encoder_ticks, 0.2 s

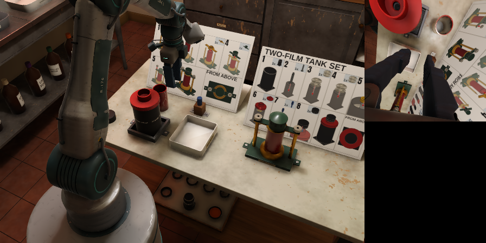R joints -6 25 106 0 49 89, 552 52 200, 2 0 -100, 99 12 2, 34. Torso joints 243. Base. Camera -276 -473 945, 61 37 -70, 49 -87 -5
1983,2328,3249,2048,2601,3056,34,243,0,0,2048

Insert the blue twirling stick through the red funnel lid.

2020,2391,3195,2067,2582,2786,34,243,0,0,2048
